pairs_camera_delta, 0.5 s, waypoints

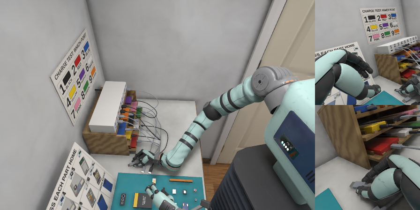R -110 277 944, -80 58 12, -38 -66 65, 4, tips 13 27 104, 13 50 106, 5 37 58. L 3 282 659, -17 -1 99, 84 52 15, 26, tips 13 -20 104, 18 -58 105, 4 -58 105. Base. Camera 875, 0 -70 -71

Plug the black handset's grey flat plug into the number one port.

R: position x=+2 y=-14 z=-15 rotation rx=+0.0 ry=+0.1 rz=+0.0 grip=-4 thumb thumb_x=+0 thumb_y=+5 thumb_z=-1 index index_x=+1 index_y=-6 index_z=-1 middle middle_x=+0 middle_y=+0 middle_z=-3 | L: position x=+0 y=+0 z=+0 grip=+1 thumb thumb_x=+0 thumb_y=+0 thumb_z=+0 index index_x=+0 index_y=+0 index_z=+0 middle middle_x=+0 middle_y=+0 middle_z=+0 | base forward=+0 left=+0 turn_left=+0.0
